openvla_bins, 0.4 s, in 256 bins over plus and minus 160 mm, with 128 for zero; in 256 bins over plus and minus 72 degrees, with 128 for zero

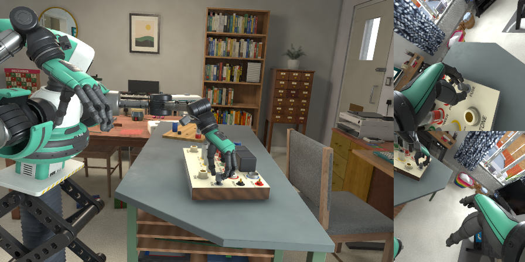R -248 -19 634, -4 97 24, 99 8 -14, 96, tips 15 -12 123, 21 106 124, 4 106 125, -13 107 122, -28 104 102. L 72 135 922, -6 97 24, -82 -19 54, 25, tips 16 -27 124, 24 -66 125, 6 -67 126, -10 -40 62, -21 -39 56. Base. Camera 433, 5 -97 -24

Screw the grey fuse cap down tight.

128 128 128 128 128 128 255 128 128 128 128 128 128 128 128 128 128 128 128 128 128 128 127 129 127 133 43 107 49 127 124 128 128 131 128 128 133 128 128 128 129 129 128 129 128 128 128
